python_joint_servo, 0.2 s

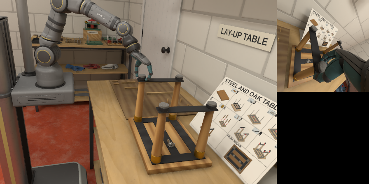R joints 18 13 -16 99 -12 34 25, 469 -273 257, -2 1 -100, 65 -76 -2, 40, tips 12 13 104, 20 65 105, 5 66 105. Torso joints 583. Base. Camera 167 -1115 571, 30 87 -40, 95 -29 9
arm.servo_j([0.307, 0.229, -0.275, 1.731, -0.205, 0.601, 0.434])
arm.gripper.move(0.040)
arm.move_thumb(0.012, 0.013, 0.104)
arm.move_index(0.020, 0.065, 0.105)
arm.move_middle(0.005, 0.066, 0.105)
torso.move(0.583)
base.move(0.000, 0.000, 0.000)

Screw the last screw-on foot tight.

arm.servo_j([0.828, 0.254, 0.151, 1.689, 0.321, 0.629, -0.591])
arm.move_index(0.020, 0.066, 0.105)
